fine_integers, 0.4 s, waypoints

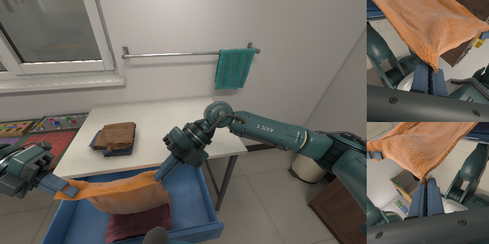R 328 11 1012, -31 73 -60, -2 -64 -77, 3. L 322 220 1004, -30 -74 -61, 5 -65 76, 3. Base. Camera 115 -13 1337, 79 -12 -60, -15 -99 0
32819,1086,101230,-22389,-1476,3715,283,32184,21955,100407,22446,-1007,-3682,329,0,0,0

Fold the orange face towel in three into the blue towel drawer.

29839,1032,98268,-22384,-1407,3890,0,29285,21932,97544,22441,-960,-3780,0,1,-17,0
